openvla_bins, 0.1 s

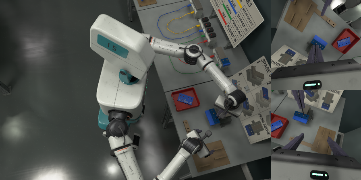R 376 276 1282, 51 11 86, 45 82 -37, 108. L 465 136 1317, 3 39 92, -84 -49 23, 4. Base. Camera 1432, -3 -40 -92

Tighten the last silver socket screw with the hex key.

128 128 128 128 128 128 215 127 128 128 127 111 91 1 128 128 128
